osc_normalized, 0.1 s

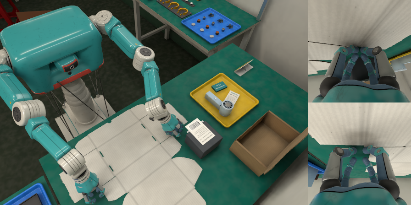R 740 -181 17, 35 2 -94, 64 73 25, 25, tips 0 -18 122, 19 0 123, 0 20 123, -20 0 123. L 713 261 16, 33 36 -87, -92 34 -21, 12, tips 0 12 123, 12 0 123, 0 -13 123, -13 0 123. Base. Camera 1050 -123 941, -47 35 -81, 59 81 0

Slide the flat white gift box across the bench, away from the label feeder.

[-0.039, -0.001, 0.004, 0.000, 0.000, 0.000, 0.53, 0.000, 0.000, 0.000, 0.000, 0.000, 0.000, 0.000, 0.000, 0.000, 0.000, 0.000, 0.000, -0.038, -0.006, 0.000, -0.004, 0.003, -0.015, 0.73, 0.000, 0.006, 0.000, 0.009, 0.000, -0.001, 0.000, -0.006, 0.001, -0.006, 0.000, 0.001, 0.000, 0.000, 0.000]
